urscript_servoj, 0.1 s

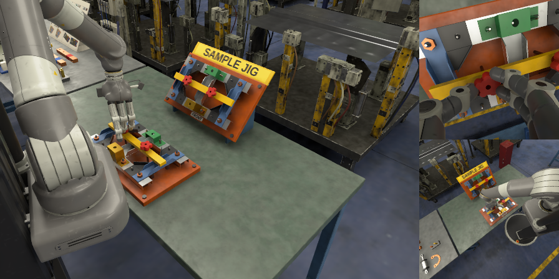R joints -97 40 -39 107 8 66 115, 250 429 118, -6 -20 -98, 5 -98 20, 27, tips 0 -29 175, 30 9 178, 0 21 178, -30 95 176. Torso joints 838. Base. Camera 105 -615 812, 35 72 -60, 90 -43 1
servoj([-1.7008, 0.6940, -0.6780, 1.8675, 0.1467, 1.1491, 1.9999])
rq_move(210)
set_thumb([0.000, -0.029, 0.175])
set_index([0.030, 0.009, 0.178])
set_middle([0.000, 0.021, 0.178])
set_ring([-0.030, 0.095, 0.176])
set_torso([0.838])
set_base([0.000, 0.000, 0.0000])

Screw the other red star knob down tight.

servoj([-1.7059, 0.7105, -0.7186, 1.8678, 0.2235, 1.1806, 2.1584])
rq_move(235)
set_thumb([0.000, -0.007, 0.167])
set_index([0.030, -0.008, 0.169])
set_middle([0.000, 0.002, 0.170])
set_ring([-0.030, 0.096, 0.176])
set_base([0.000, 0.000, -0.0001])
